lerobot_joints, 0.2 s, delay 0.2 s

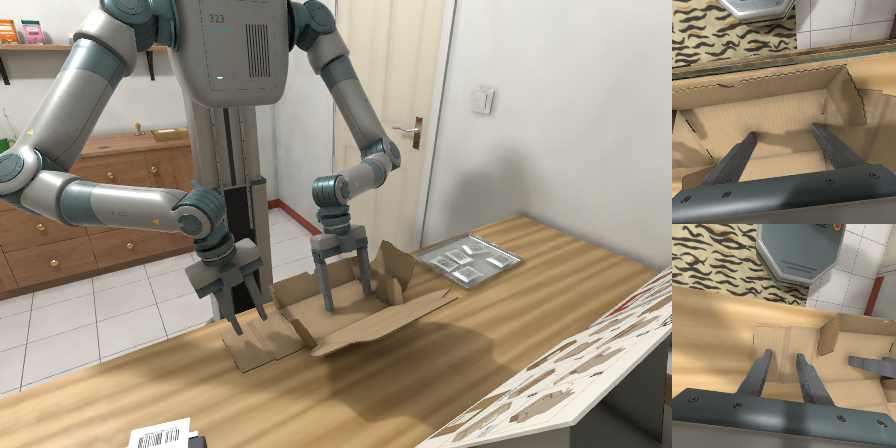R joints 34 39 -57 100 56 -77 49, 527 -188 49, 7 23 -97, 0 97 23, 45. L joints 31 18 -63 97 19 -87 63, 542 52 18, 33 0 -95, -1 100 0, 100. Torso joints 903. Base. Camera 1107 -373 567, -74 50 -45, 55 83 2
{"right_j1.pos": 34.4, "right_j2.pos": 38.5, "right_j3.pos": -57.1, "right_j4.pos": 99.7, "right_j5.pos": 55.5, "right_j6.pos": -77.1, "right_j7.pos": 48.6, "right_grip.pos": 35, "left_j1.pos": 31.0, "left_j2.pos": 17.7, "left_j3.pos": -63.4, "left_j4.pos": 96.9, "left_j5.pos": 19.1, "left_j6.pos": -87.1, "left_j7.pos": 62.9, "left_grip.pos": 78, "t1.pos": 903.3, "forward.pos": 0.0, "left.pos": 0.0, "turn_left.pos": 0.0}

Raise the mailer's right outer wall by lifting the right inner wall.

{"right_j1.pos": 39.3, "right_j2.pos": 37.3, "right_j3.pos": -60.8, "right_j4.pos": 92.2, "right_j5.pos": 56.1, "right_j6.pos": -82.7, "right_j7.pos": 44.7, "right_grip.pos": 35, "left_j1.pos": 30.5, "left_j2.pos": 17.6, "left_j3.pos": -63.6, "left_j4.pos": 95.5, "left_j5.pos": 19.1, "left_j6.pos": -85.4, "left_j7.pos": 62.8, "left_grip.pos": 78, "t1.pos": 902.7, "forward.pos": 0.0, "left.pos": -0.1, "turn_left.pos": 0.0}
